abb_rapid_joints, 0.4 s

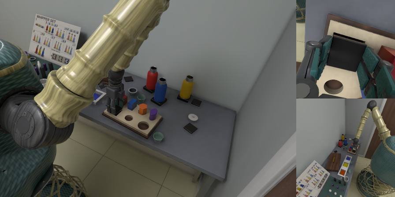R joints 143 20 20 139 -76 -28 -10, 487 -162 55, 1 1 -100, 100 -3 1, 55. Torso joints 635. Base. Camera -137 -627 765, 71 32 -63, 48 -87 10
MoveAbsJ [142.6,20.3,19.7,139.0,-75.8,-27.9,-10.1], vmax, fine, tool0;
g_MoveTo 55.0;
Set_torso [635.2];
Set_base [0.0,0.0,0.0];

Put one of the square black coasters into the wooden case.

MoveAbsJ [141.3,18.8,18.7,138.9,-78.3,-25.9,-7.8], vmax, fine, tool0;
g_MoveTo 43.6;
Set_base [0.2,0.0,0.0];
